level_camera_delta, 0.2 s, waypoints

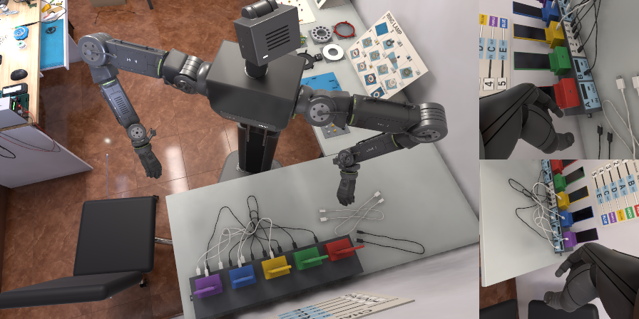R -366 1064 373, -28 90 -32, 74 0 -67, 15, tips 13 20 105, 13 59 105, 6 37 62, -8 34 55, -18 33 50. L 440 1113 273, 52 77 -37, 60 -3 80, 16, tips 13 -19 104, 13 -59 105, 5 -37 62, -8 -34 55, -18 -33 50. Base. Camera 2103, -1 93 38, 100 1 0

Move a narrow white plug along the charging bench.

R501499500t500500500i500500500m500500499r500500500l500500499 L501500500500500500499t500500500i499500500m500500500r500500500l500500500 B500500500
